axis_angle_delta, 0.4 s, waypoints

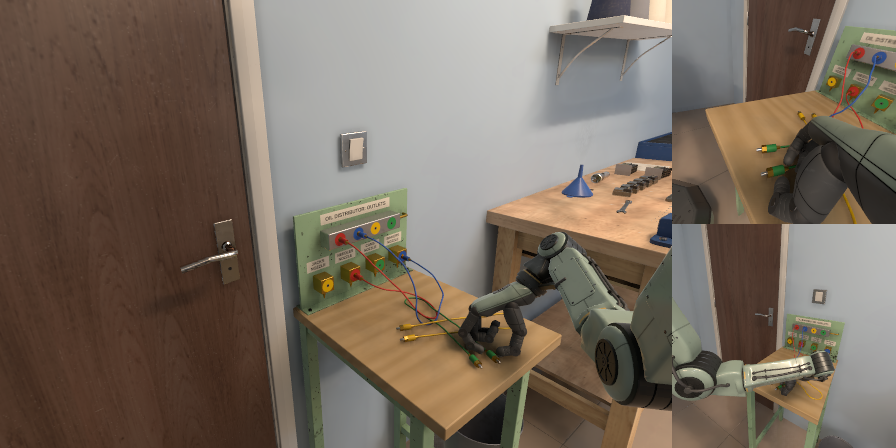R 481 132 -2, -37 5 -93, 15 99 0, 10, tips 23 36 129, 24 78 130, 8 52 89, -13 48 80. Base. Camera -248 296 546, 92 20 -33, 20 -98 -4

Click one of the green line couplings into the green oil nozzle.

position: -0.3 0.0 1.1; gripper: 1.1; thumb: 0.0 0.0 0.0; index: 0.0 0.0 0.0; middle: 0.0 0.0 0.1; ring: 0.0 0.0 0.0
base: 0.0 0.0 0.0
